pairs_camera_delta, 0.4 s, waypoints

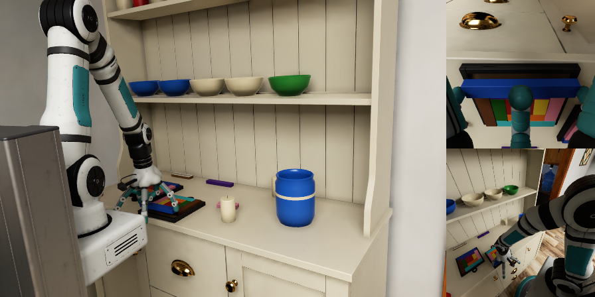R -235 195 1190, 12 95 30, -4 -30 95, 134, tips 0 -119 127, 112 -36 129, 50 68 146, 13 -17 93, -81 -25 146. Base. Camera 489, -6 -97 -23

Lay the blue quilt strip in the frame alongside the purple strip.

position x=+3 y=+5 z=+1 grip=-15 thumb thumb_x=+0 thumb_y=+0 thumb_z=+1 index index_x=+0 index_y=+0 index_z=+0 middle middle_x=-6 middle_y=-5 middle_z=+2 ring ring_x=+0 ring_y=+0 ring_z=+0 little little_x=+8 little_y=+4 little_z=+2 | base forward=+0 left=+0 turn_left=+0.0
